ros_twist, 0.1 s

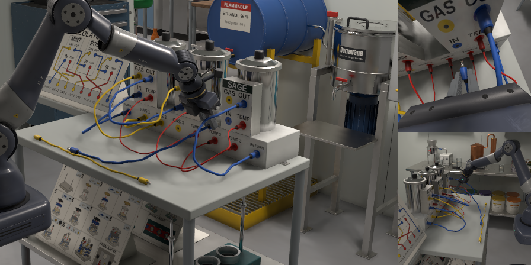R 633 -218 123, 53 0 -85, -1 -100 0, 15. Base. Camera -716 -1407 703, 70 64 -32, 68 -73 2

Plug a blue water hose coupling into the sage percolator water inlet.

twist: {linear: {x: 0.063, y: -0.006, z: 0.004}, angular: {x: 0.00, y: 0.00, z: 0.00}}
gripper: {position: 0.000}
cmd_vel: {linear: {x: 0.000, y: 0.000}, angular: {z: 0.00}}
